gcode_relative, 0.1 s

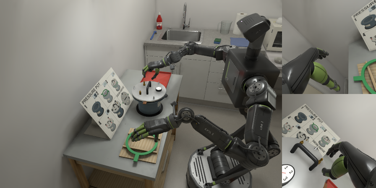R 584 -166 221, 41 -3 -91, 91 5 41, 43, tips 15 17 124, 23 76 125, 7 76 125, -10 40 66, -22 39 60. L 590 384 223, 44 7 -90, -89 -14 -44, 96, tips 15 12 123, 21 -106 124, 4 -106 125, -13 -107 122, -28 -104 102. Base. Camera 542 983 910, 7 -81 -59, -100 -5 -5

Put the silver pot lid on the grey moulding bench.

T1 G91 G1 X-8.8 Y19.3 Z6.8 A0.7 B-2.2 C-3.0 S43.8
